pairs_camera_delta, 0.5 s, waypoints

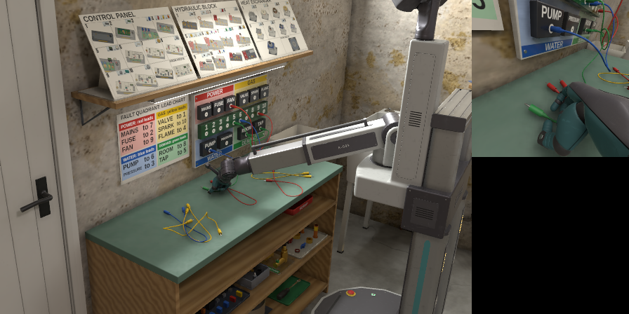R -112 158 2380, -51 75 42, 29 -32 90, 6, tips 18 30 104, 18 65 105, 6 36 87, -8 31 78, -18 32 70. Base. Camera 1027, 2 -93 -37

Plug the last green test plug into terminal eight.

position x=+1 y=-17 z=-9 rotation rx=+0.0 ry=+2.3 rz=+0.9 grip=+12 thumb thumb_x=-1 thumb_y=-9 thumb_z=+2 index index_x=-1 index_y=+10 index_z=+0 middle middle_x=+0 middle_y=+0 middle_z=+0 ring ring_x=+0 ring_y=+0 ring_z=-1 little little_x=+0 little_y=+0 little_z=+0 | base forward=+0 left=+0 turn_left=+0.0
